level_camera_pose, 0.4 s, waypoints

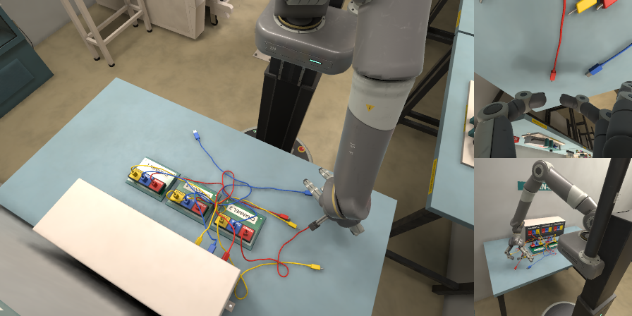R 323 755 240, 32 93 20, -49 -1 87, 22, tips 0 -24 158, 30 123 159, 0 22 160, -30 125 157. Base. Camera 839, 1 87 49, 100 -1 0
R581689310532593520451499587022t500500500i500500500m500500500r500500500 B500500500

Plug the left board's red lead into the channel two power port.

R583706312551579534459488591022i500503498r500499501
